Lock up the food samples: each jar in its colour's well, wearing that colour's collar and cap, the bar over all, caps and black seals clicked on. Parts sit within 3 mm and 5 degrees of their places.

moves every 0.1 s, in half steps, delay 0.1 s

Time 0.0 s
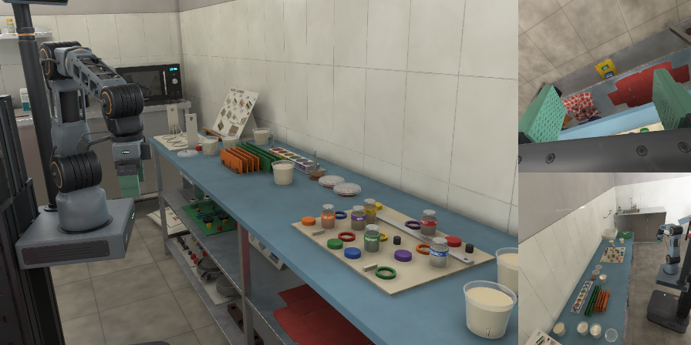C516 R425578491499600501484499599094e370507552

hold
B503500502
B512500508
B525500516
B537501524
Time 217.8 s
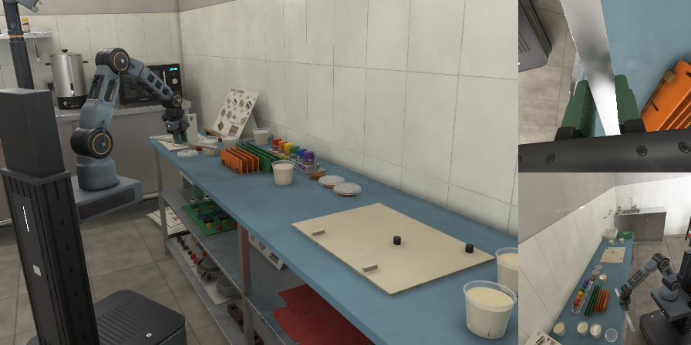C516 R415612748511598513564483575024e371515686

B559494417
B557495423
B553495432
B547496439
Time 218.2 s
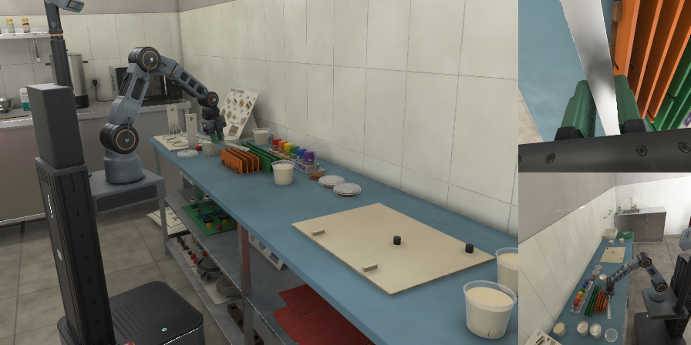C516 R455612743514598510580483558024e397515693

B540496448
R497496500 B533497459
B525498471
B516498483
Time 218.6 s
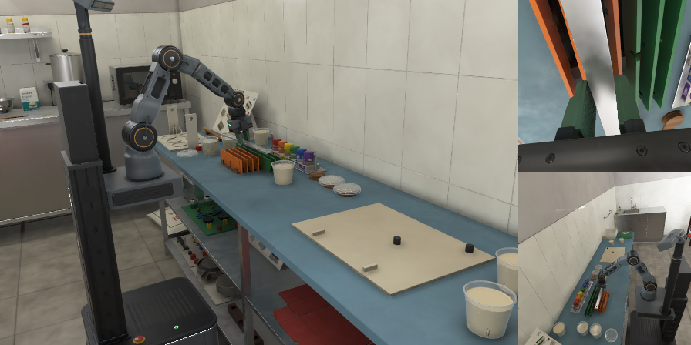C516 R481612735515599508588483545024e413515695

R496498502 B507498493
hold
R497498500
hold
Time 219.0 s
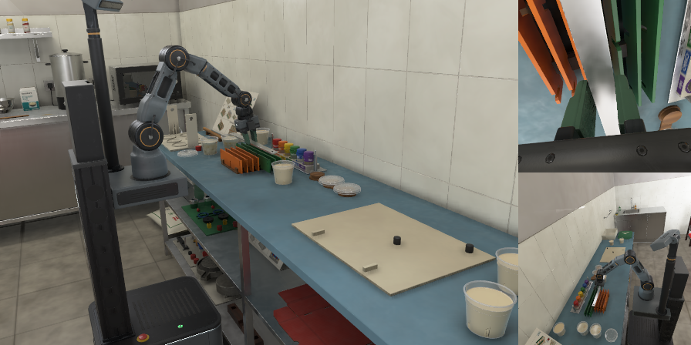C516 R484612735516598507588483544024e415515696

hold
R507488504 B500500500
R518480510
R540480524
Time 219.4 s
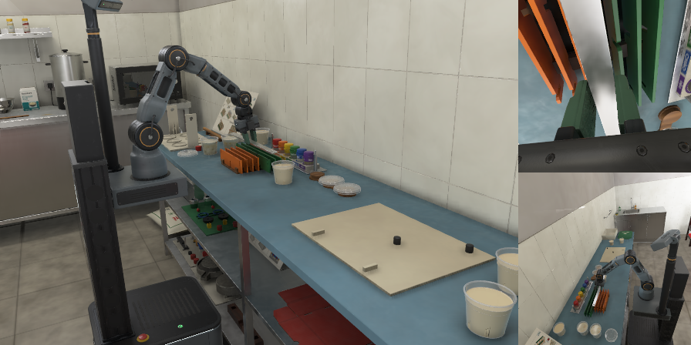C516 R485611736516598508588482544024e416515696

R562484538
R581490547
R589496550
R590504552501498498500
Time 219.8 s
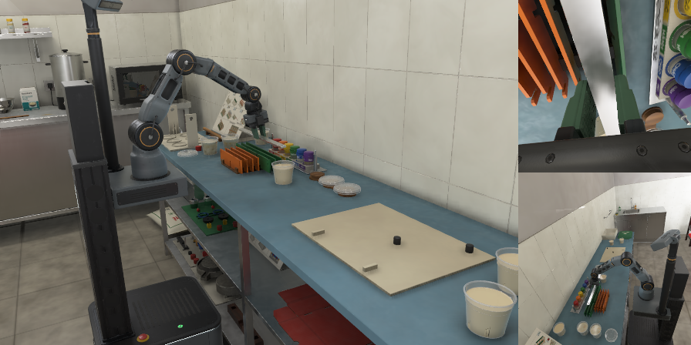C516 R499608744515599507588483544024e427524703

R590510552
R589514550
R584518549
R573520544
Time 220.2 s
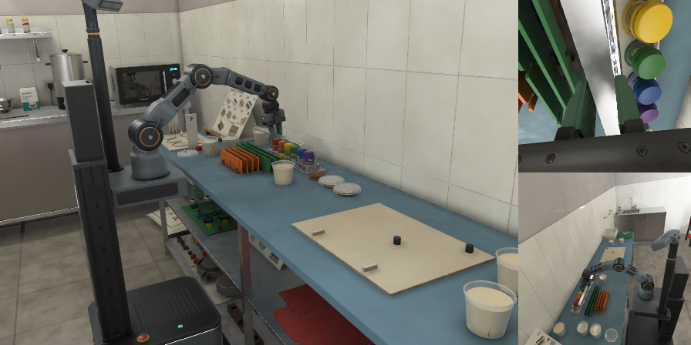C516 R518611755515599507588483544024e441542711

R559518536
R538514523501498498500
R522510511
R509504505
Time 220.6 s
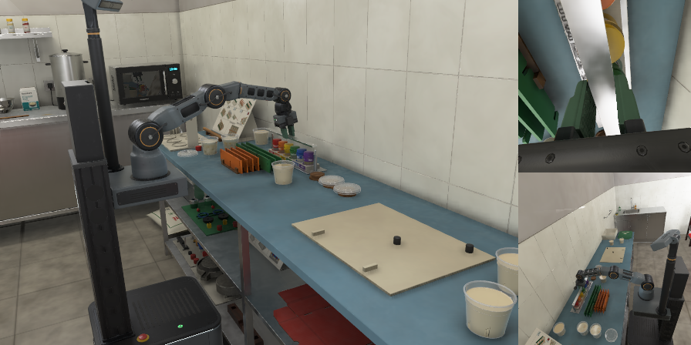C516 R529615762515599508588483545024e448559715

hold
hold
hold
R507504498500502500500
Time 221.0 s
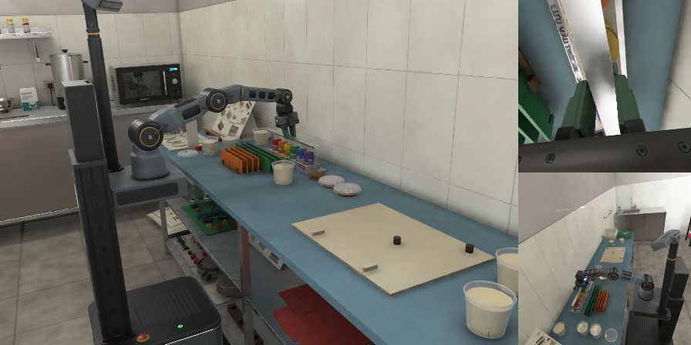C516 R529615762516598508588482545024e448560715

R511510499500504500500
R508518499
R503518500500502500500
R500520500
